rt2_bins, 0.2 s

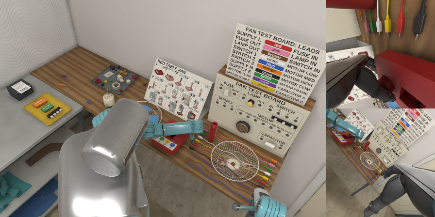R 485 -192 370, -5 -2 -100, 66 75 -5, 96, tips 15 -12 123, 21 106 124, 4 106 125. L 444 490 59, -66 52 -54, -74 -55 38, 74, tips 17 0 125, 22 -91 125, 5 -86 126. Base. Camera 54 -494 1281, 20 67 -71, 96 -26 2

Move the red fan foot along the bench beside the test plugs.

0 128 128 128 128 128 128 0 128 128 128 128 128 128 128 128 128 128 128 121 128 128 128 100 128 128 128 128 128 128 128 128 128 128 128 128
